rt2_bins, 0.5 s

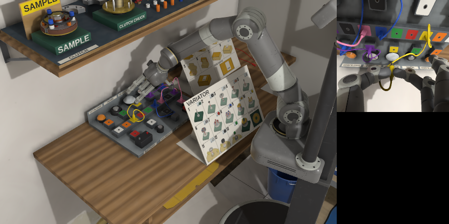R 740 16 1021, 55 -4 -84, 15 99 4, 3, tips 0 -16 160, 30 92 177, 0 10 162, -30 93 177. Base. Camera -122 1311 2116, 39 -68 -63, -87 -49 -1

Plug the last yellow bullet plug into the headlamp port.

0 155 128 107 125 121 184 255 128 132 125 128 129 128 128 121 123 128 129 127 128 128 128
